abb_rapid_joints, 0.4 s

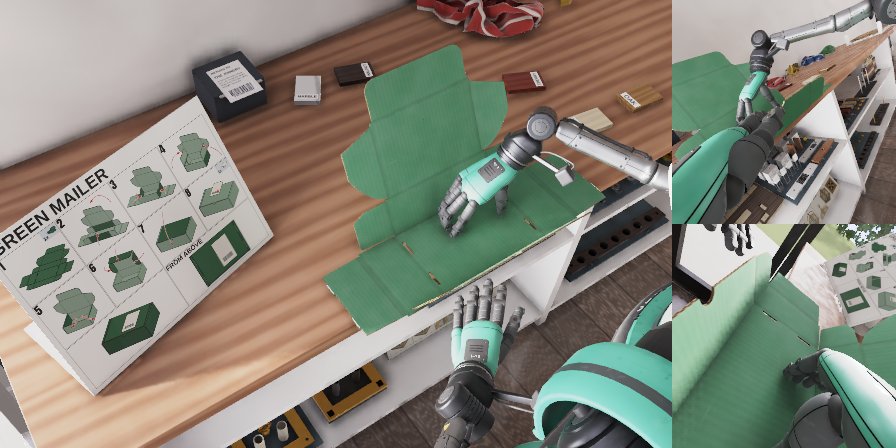R joints 24 35 -22 93 70 -76 -56, 469 -175 864, 3 1 -100, 27 96 2, 96, tips 14 -10 124, 21 101 126, 4 100 124, -13 102 121, -27 100 105. L joints 23 65 -73 132 8 -13 49, 266 17 873, 4 -49 -87, -62 67 -41, 30, tips 56 -104 74, 27 -143 97, 4 -153 102, -18 -142 101, -40 -123 85. Torso joints 323. Base. Camera 18 594 1924, 46 -42 -78, -68 -73 -1
T_ROB_R: MoveAbsJ [23.8,34.8,-22.4,92.8,70.0,-75.8,-56.0], vmax, fine, tool0;
T_ROB_R: g_MoveTo 95.7;
T_ROB_R: Set_thumb [14.1,-10.1,123.6];
T_ROB_R: Set_index [20.7,101.0,125.8];
T_ROB_R: Set_middle [3.9,100.4,123.8];
T_ROB_R: Set_ring [-12.7,102.3,121.5];
T_ROB_R: Set_little [-27.4,100.1,104.5];
T_ROB_L: MoveAbsJ [23.2,65.1,-73.2,131.6,8.0,-13.0,49.2], vmax, fine, tool0;
T_ROB_L: g_MoveTo 29.5;
T_ROB_L: Set_thumb [55.8,-103.7,74.0];
T_ROB_L: Set_index [27.1,-143.2,96.6];
T_ROB_L: Set_middle [4.2,-153.4,101.9];
T_ROB_L: Set_ring [-17.6,-141.7,100.8];
T_ROB_L: Set_little [-39.6,-122.6,84.9];
Set_torso [323.5];
Set_base [0.0,0.0,0.0];

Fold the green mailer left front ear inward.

T_ROB_R: MoveAbsJ [24.0,34.1,-23.7,90.3,69.1,-75.8,-56.9], vmax, fine, tool0;
T_ROB_R: g_MoveTo 92.8;
T_ROB_R: Set_thumb [15.1,-6.9,124.6];
T_ROB_R: Set_index [20.8,101.5,125.8];
T_ROB_R: Set_middle [4.4,101.3,125.7];
T_ROB_R: Set_ring [-12.6,102.3,121.4];
T_ROB_R: Set_little [-27.5,101.0,104.1];
T_ROB_L: MoveAbsJ [25.7,68.1,-74.7,132.3,13.9,-11.5,51.2], vmax, fine, tool0;
T_ROB_L: Set_index [27.1,-143.3,96.5];
T_ROB_L: Set_middle [4.1,-153.4,101.8];
T_ROB_L: Set_ring [-17.2,-145.2,97.6];
T_ROB_L: Set_little [-39.7,-122.7,84.8];
